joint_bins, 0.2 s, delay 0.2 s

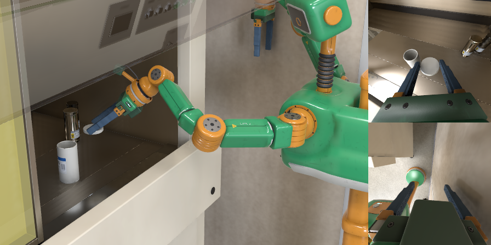R joints 155 -1 147 43 16 115 157, 346 -251 1190, 0 0 -100, 0 -100 0, 80. L joints 93 52 -62 78 -134 82 43, 554 369 1101, 71 35 -61, 45 -89 1, 52. Torso joints 766. Camera -420 1545 1734, 47 -79 -38, -86 -51 0

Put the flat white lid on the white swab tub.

128 128 128 128 128 128 128 255 130 126 128 121 127 126 126 134 128
